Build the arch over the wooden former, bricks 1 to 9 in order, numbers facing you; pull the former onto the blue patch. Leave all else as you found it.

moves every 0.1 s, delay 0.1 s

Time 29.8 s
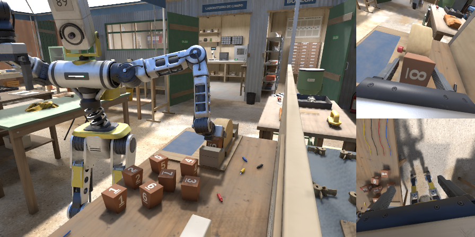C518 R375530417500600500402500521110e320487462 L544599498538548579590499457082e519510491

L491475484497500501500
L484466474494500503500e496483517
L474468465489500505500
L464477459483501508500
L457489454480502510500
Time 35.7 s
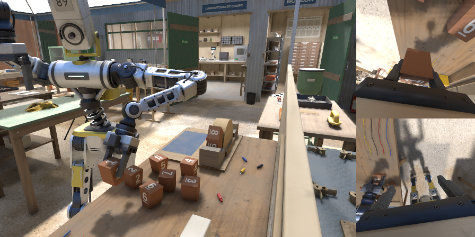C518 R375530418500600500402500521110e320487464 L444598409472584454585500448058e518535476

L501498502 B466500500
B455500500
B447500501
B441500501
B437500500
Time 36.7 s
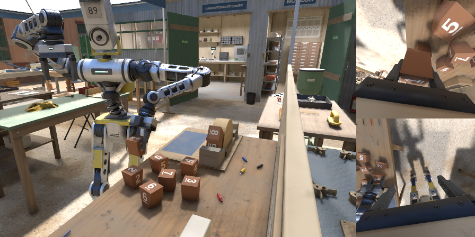C518 R387529474500600500402500521110e333487522 L456598466472584453585500448058e530534534

B458500500
B468500501
B480500501
B492500500
hold
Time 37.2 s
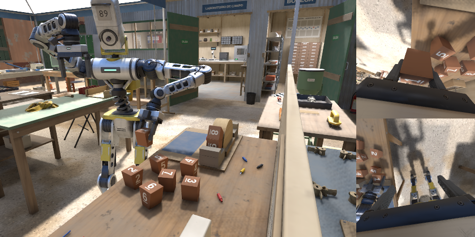C518 R391529492500600500402500521110e336487536 L460598484472584453585500448058e533534549

hold
hold
hold
hold
hold
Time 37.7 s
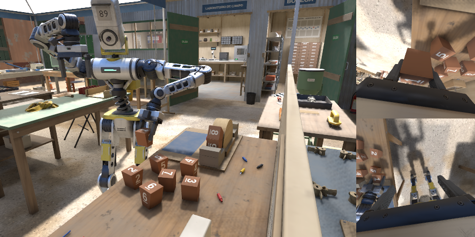C518 R391530491500600500402500521110e336487536 L460598483472584453585500448058e533534548

L502498499500499500500
L506495498501497499500
L515492496503492498500
L525489496506485498500
L535486502508479497500
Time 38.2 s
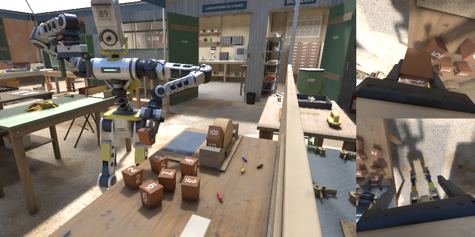C518 R391530491500600500402500521110e336487536 L466596482480587455591500459058e534533549

L541483508510474496500
L542483515512472497500
L542483520512472499500
L541484523512472500500
L540485525512471501500
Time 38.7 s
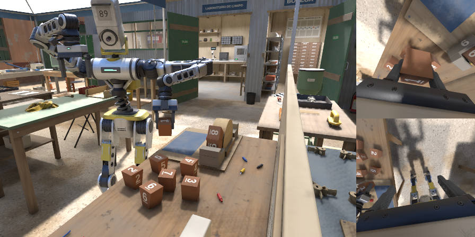C518 R391530491500600500402500521110e336487536 L489587490502595470600500508058e536524559

L539486526512471502500
L539486528512472504500
L538486529511472505500
L537487529511472506500e498485529
L536488529510472507500
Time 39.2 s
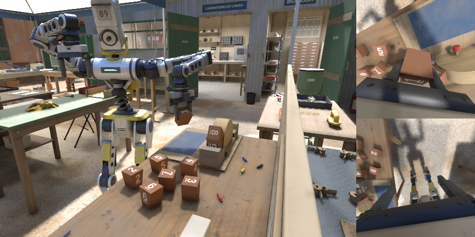C518 R391530491500600500402500521110e336487536 L509580505504600494581500558058e536513574

L535489530509472508500
L535490530508472509500
L535490529507472510500
L535491529506472511500
L534492529505472511500e493495522
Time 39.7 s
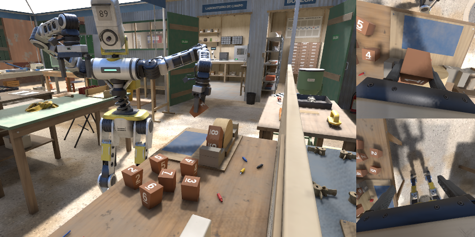C518 R391530491500600500402500521110e336487536 L529575521485599505540501592058e532506589

L534494529504472511500e494499520
L535496528503472511500e495501517
L535498527501473512500
L535499526499473512500
L535503526499472512500
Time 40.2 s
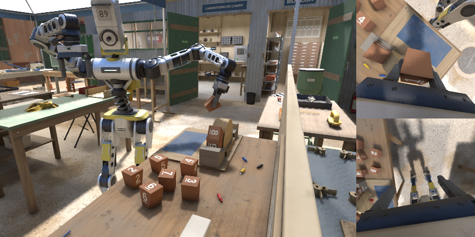C518 R391530491500600500402500521110e336487536 L548573536462592494488501599058e530507598

L535507526498472511500
L534511524496472511500
L533516522494472511500e502524509
L529523519493473510500e502528509
L526528516493473509500e501531509
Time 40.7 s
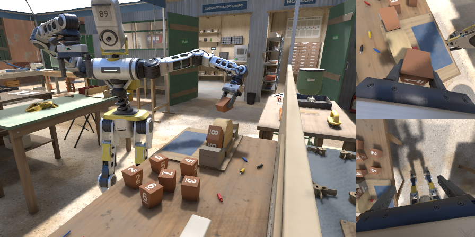C518 R391529491500600500402500521110e336487536 L565581549454581463439501579058e530517603

L520531512493474508500
L514532509493476507500
L509527505494481505500
L505520503495486503500
L502513502497491501500
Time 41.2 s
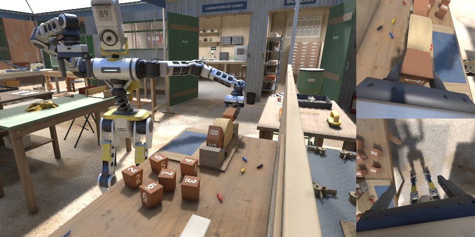C518 R391530491500600500402500521110e336487536 L573597553465569437413500549058e528532608

L501506501498495501500
L501502500499498500500
L500500500
L499499500500500500500
hold
L500499501
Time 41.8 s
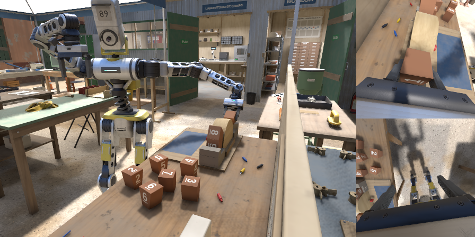C518 R391530491500600500402500521110e336487536 L573599553468568434410500544058e527533610

L499502503
L498507504
L498513506
L498516507500499500500
L498518505
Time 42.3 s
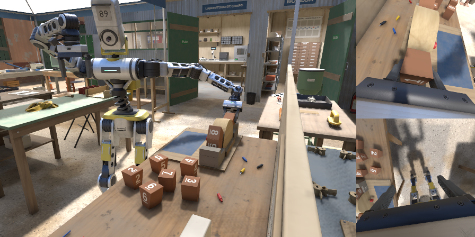C518 R391530491500600500402500521110e336487536 L572604555468568434410500544058e527536610

L499518502
L499515500
L500512500
L500507501
L500503500500500501524
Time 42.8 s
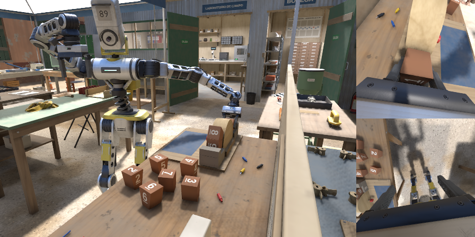C518 R391530491500600500402500521110e336487536 L572612556468568434410500544058e527541608

hold
hold
hold
L500499501
L501494502501501499500
L501486505501502499500
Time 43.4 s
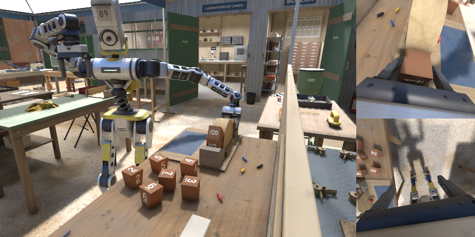C518 R391530491500600500402500521110e336487536 L572611556468569435410500544082e527541608

L500471507503507498500
L497459505505513497500
L489454494508521495500e504462494
L480456483509526493500
L472464471509529491500
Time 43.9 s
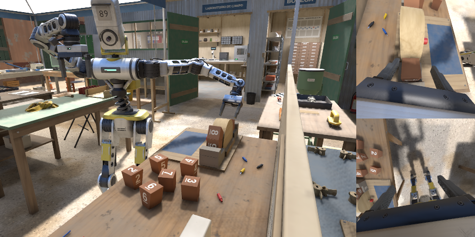C518 R391529491500600500402500521110e336487536 L568591555457578454427500568082e529523607

L468473463508529490500
L466480457507529490500
L466485455506529489500e506483475
L466489454504529488500e507490473
L466491453503529487500e507494471
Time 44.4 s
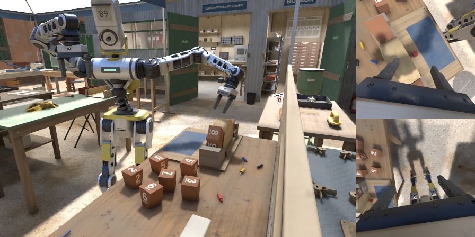C518 R391530491500600500402500521110e336487536 L550580532460591489474500597082e532510594

L467493452502529487500e508499467
L468495451500529487500e509506463
L468498450498529488500e508511462
L468499449497528488500e507518458
L467501448496528488500e505525455
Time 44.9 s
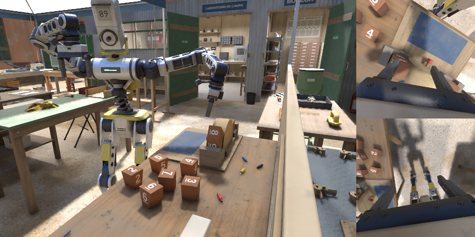C518 R391530491500600500402500521110e336487536 L532578505483598506528500596082e536514573

L467502447494529488500
L468504447492529489500
L468506447491529489500
L467508446491529490500
L467510445490528491500
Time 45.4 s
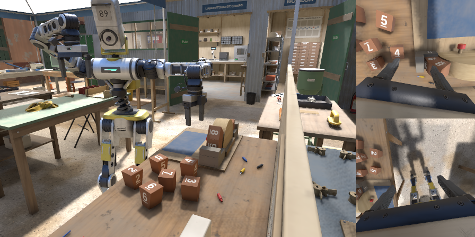C518 R391530491500600500402500521110e336487536 L514581476504600495575500567082e533531547

L467513445488528493500
L466516446488529494500
L466520448487529495500
L467525450486529496500
L472531456487528498500
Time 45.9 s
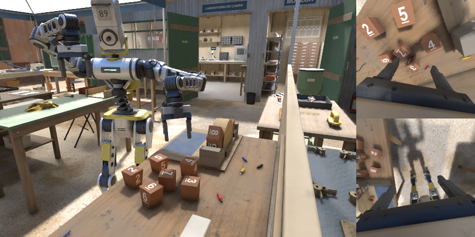C518 R391530491500600500402500521110e336487536 L495590448506595470598500519082e522545530

L476534464488526499500
L483532475489521500500e493512496
L489527484492515501500e496509499
L495519492495510501500e499505501
L499512497497506501500
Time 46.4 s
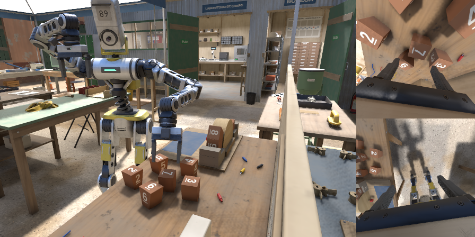C518 R391530491500600500402500521110e336487536 L486605435492589455599500484082e517551526

L501505499
hold
hold
L502507500
L503515500500499499500
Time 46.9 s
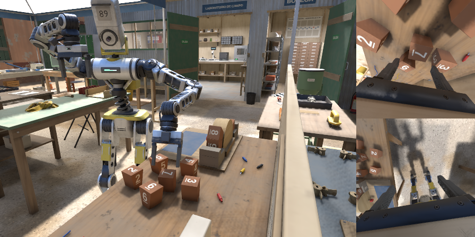C518 R391529491500600500402500521110e336487536 L487607435491588454598500482082e517552527

L503525499
L503532499
L502533500
L501529500
L500519500
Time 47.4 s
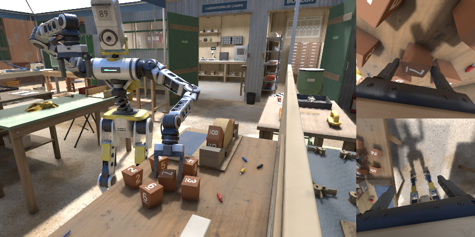C518 R391530491500600500402500521110e336487536 L488623434492588454598500482082e514557526

L500510500500500500460
L500503500500500500460
L500501500500500500460
L501500500500500500460
L501499500500500500490
L501494500500500500490
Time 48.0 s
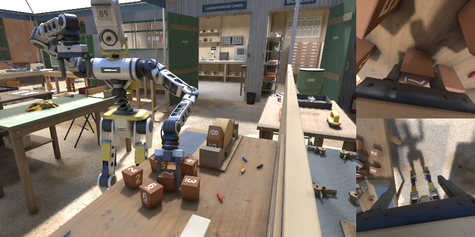C518 R391530491500600500402500521110e336487536 L488625434492588454598500482058e513558526

L502486502500500499490
L506472507502501499500
L512461516505502499500
L521456525508503499500
L528457533510504498500
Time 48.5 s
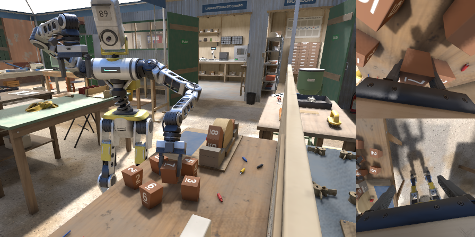C518 R391530491500600500402500521110e336487536 L492613439493591459598499480058e521550530

L532458538511504498500
L533460541512504498500
L534461542512505497500
L535462542511505497500
L537464543511505497500
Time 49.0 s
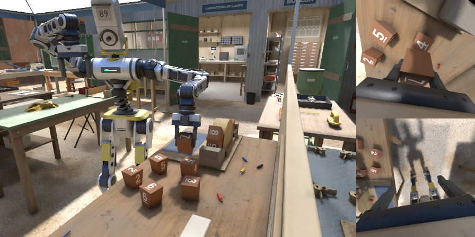C518 R391530491500600500402500521110e336487536 L510592460495598479596499472058e531536543

L537466544512504496500
L538468545512504496500
L539471546512505496500
L540477546511505496500
L540485546511504496500
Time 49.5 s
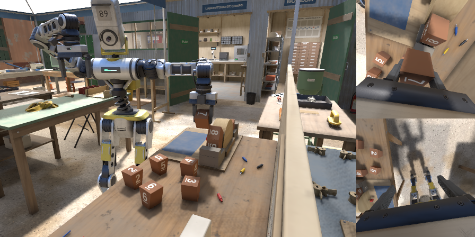C518 R391530491500600500402500521110e336487536 L530576484501600500593499464058e536524557

L536499542511504496500
L530512535510504496500
L521519524508503496500
L513519514506502497500
L506515507504501498500
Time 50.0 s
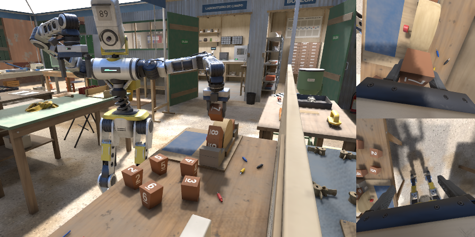C518 R391530491500600500402500521110e336487536 L546580502508598516591500458058e536518564

L502509503
L500503501
hold
hold
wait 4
L499502500
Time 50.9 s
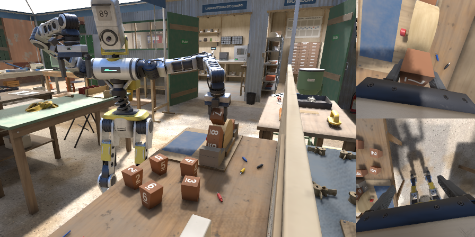C518 R391530491500600500402500521110e336487536 L547583503509598519591500458058e536518564

L499507500501501500500
L499513500
L499515500
L500513500
L500510501
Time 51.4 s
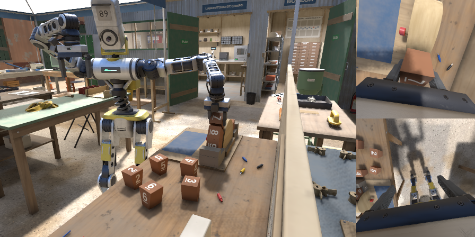C518 R391530491500600500402500521110e336487536 L546590503509598519590500457058e536519563

L500505500
L499502500500500500524
hold
L499502500500500500500
hold
L500501499
